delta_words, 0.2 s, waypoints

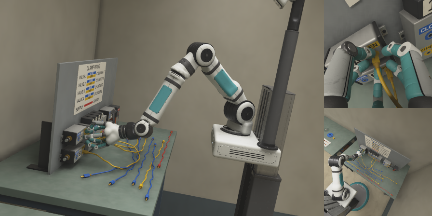R -260 441 1425, -94 31 17, 33 94 9, 31, tips 0 -21 144, 24 -8 146, 14 20 146, -15 20 146, -24 -8 146. Base. Camera 565, 3 19 98, 99 -15 0

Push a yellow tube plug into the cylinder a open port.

R left 3 away 1 tipaway 0 open 13t500487505i503499501m502503501r498503501l497499500
